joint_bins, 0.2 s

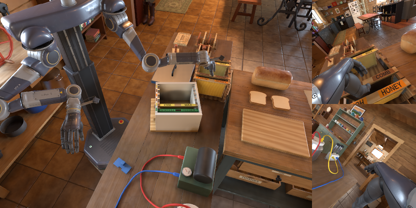R joints 75 71 -129 131 -19 -102 109, 410 -338 293, 44 -37 -82, 63 -52 57, 96, tips 15 -12 123, 21 106 124, 4 106 125, -13 107 122, -28 104 102. L joints 3 59 67 51 -86 -57 85, 544 587 187, 29 18 -94, 45 -89 -3, 28, tips 15 -25 124, 24 -68 125, 6 -68 125, -10 -40 66, -21 -39 59. Torso joints 703. Base. Camera 961 -433 1065, -44 48 -76, 74 67 -1

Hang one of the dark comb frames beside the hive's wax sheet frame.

128 128 128 128 128 128 128 255 128 128 128 128 128 128 128 128 128 128 128 128 128 128 128 131 123 126 121 128 132 135 85 128 129 128 128 127 128 128 127 128 128 128 128 128 128 128 128 128 128 128
